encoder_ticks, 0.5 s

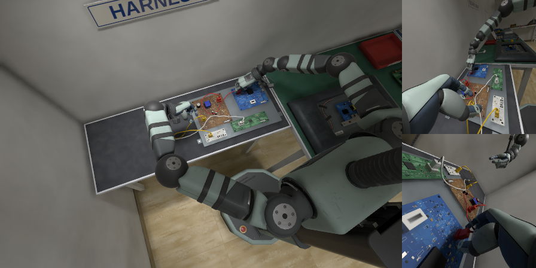R joints 88 24 44 60 -4 -36 -105, 594 -104 40, 13 15 -98, 13 98 17, 16, tips 13 19 104, 12 60 105, 5 36 59, -8 34 55. L joints 99 44 65 64 49 -61 -95, 514 218 189, -50 -34 -80, -56 83 -1, 12, tips 13 -22 104, 12 -57 105, 5 -37 62, -8 -34 55. Torso joints 764. Base. Camera 183 385 985, 30 -18 -94, -50 -87 1
3045,2319,2552,2727,2001,1643,859,16,13,19,104,12,60,105,5,36,59,-8,34,55,3176,2545,2782,2779,2601,1353,971,12,13,-22,104,12,-57,105,5,-37,62,-8,-34,55,764,0,0,2048

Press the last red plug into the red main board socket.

3101,2361,2531,2865,2009,1714,856,23,13,15,104,13,64,105,5,38,67,-8,34,56,3176,2546,2783,2781,2601,1354,971,12,13,-22,105,12,-57,105,4,-37,62,-8,-34,55,764,0,0,2048
